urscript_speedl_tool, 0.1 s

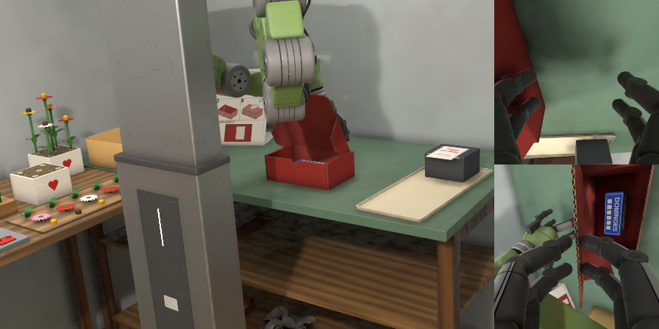R 124 361 1864, 34 86 38, -57 52 -64, 8, tips 18 -12 147, 18 12 147, -18 12 147, -18 -13 146. L 227 554 1988, 24 96 -15, 66 -5 75, 90, tips 18 53 147, 18 -52 147, -18 -53 147, -18 53 147. Base. Camera 629, -3 29 96, 100 9 0

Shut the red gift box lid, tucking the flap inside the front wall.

speedl(in_tool([0.003, 0.014, -0.004, 0.08, 0.01, -0.01]), a=5) # right
rq_move(255) # right
set_thumb([0.000, 0.015, 0.001]) # right
set_index([0.000, -0.013, 0.000]) # right
set_middle([0.000, -0.013, 0.000]) # right
set_ring([0.000, 0.020, 0.000]) # right
speedl(in_tool([0.000, 0.000, 0.000, 0.00, 0.00, 0.00]), a=5) # left
rq_move(72) # left
set_thumb([0.000, 0.000, 0.000]) # left
set_index([0.000, 0.000, 0.000]) # left
set_middle([0.000, 0.000, 0.000]) # left
set_ring([0.000, 0.000, 0.000]) # left
set_base([0.000, 0.000, 0.00])
